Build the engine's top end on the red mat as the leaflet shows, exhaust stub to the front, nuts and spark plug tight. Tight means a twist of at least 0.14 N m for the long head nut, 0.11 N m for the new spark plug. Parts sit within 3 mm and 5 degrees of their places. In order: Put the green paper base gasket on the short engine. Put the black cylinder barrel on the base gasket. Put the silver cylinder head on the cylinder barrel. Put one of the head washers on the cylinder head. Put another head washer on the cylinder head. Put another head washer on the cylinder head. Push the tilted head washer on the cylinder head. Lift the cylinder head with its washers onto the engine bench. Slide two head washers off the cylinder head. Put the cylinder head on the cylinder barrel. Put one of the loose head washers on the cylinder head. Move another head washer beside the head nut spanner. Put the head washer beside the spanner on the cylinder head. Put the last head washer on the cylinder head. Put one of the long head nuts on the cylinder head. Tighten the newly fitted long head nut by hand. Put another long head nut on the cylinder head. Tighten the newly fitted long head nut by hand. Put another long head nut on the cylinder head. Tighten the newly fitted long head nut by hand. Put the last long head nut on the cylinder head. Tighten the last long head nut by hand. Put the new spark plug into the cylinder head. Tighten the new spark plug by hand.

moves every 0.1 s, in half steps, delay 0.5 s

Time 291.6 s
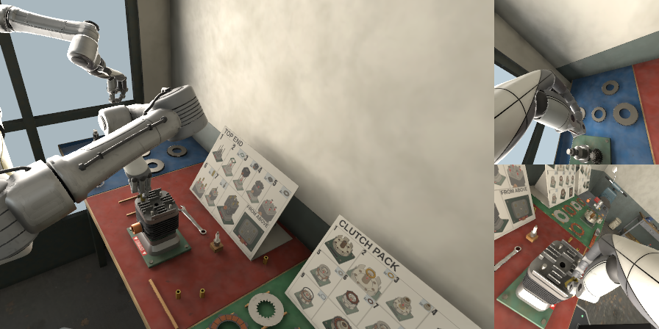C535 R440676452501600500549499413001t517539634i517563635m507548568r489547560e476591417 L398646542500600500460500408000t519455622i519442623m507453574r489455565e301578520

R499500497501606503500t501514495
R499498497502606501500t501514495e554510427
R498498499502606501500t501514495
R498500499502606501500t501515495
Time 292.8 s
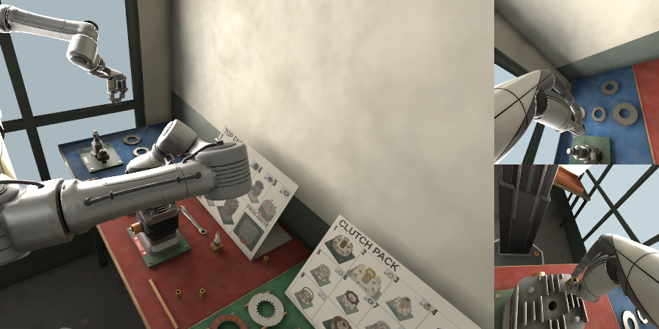C535 R441677452501600499401501512001t517538634i517562635m507548568r489547560e502597382 L397646542500600500460500408000t519455622i519442623m507453574r489455565e300579520

Rt501516495
Rt501512496i502489496
Rt500504499i500496499
R498500499501494498500t500499500i500499500
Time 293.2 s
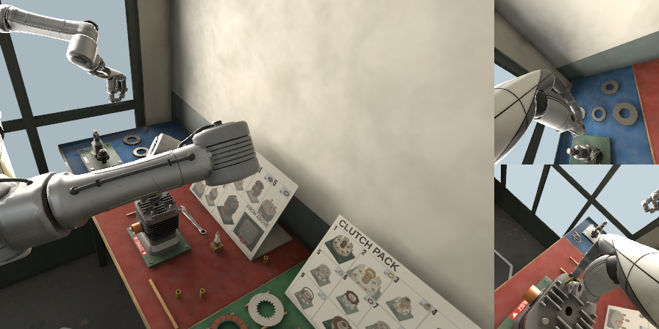C535 R441677452500600500430500572001t517538634i517562635m507548568r489547560e501581375 L397646542500600500460500408000t519455622i519442623m507453574r489455565e301579520

R498500499500474500500t500499500i500500499
R501500498500450500500t500499500i500501500
R501500498500422500500
R499500497500400500500t500498500i500502500
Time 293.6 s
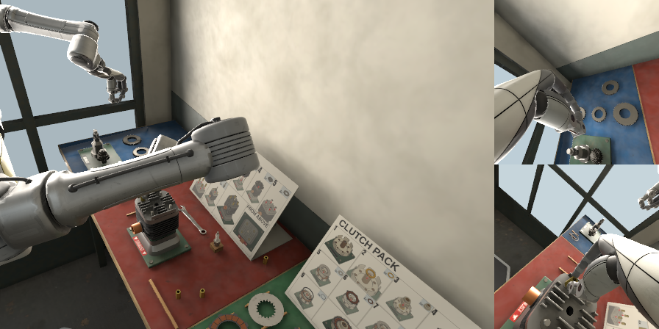C535 R441677452499600500430499572001t517538634i517562635m507548568r489547560e501581375 L398646542500600500460500408000t519455622i519442623m507453574r489455565e301579520

R496498498500388500500t500499500
R496498498500386500500
R496498498498386499500e453516599
R496498498498386499500
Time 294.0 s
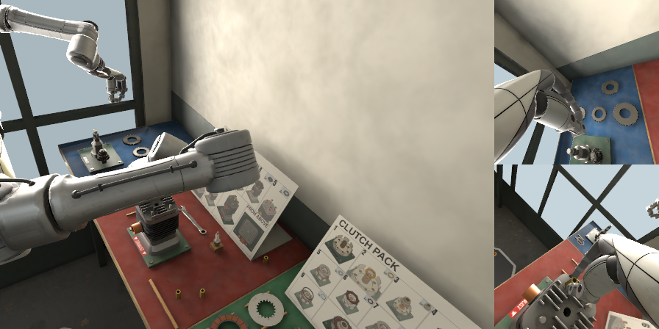C535 R441677452500600500415500553004t516536634i517564635m507548568r489547560e504593375 L398646542500600500460500408000t519455622i519442623m507453574r489455565e301579520

R497498496498386499500m500500501r500499501
R497498496498386499500
R497498496499386497500r500500501
R497498496499386497500
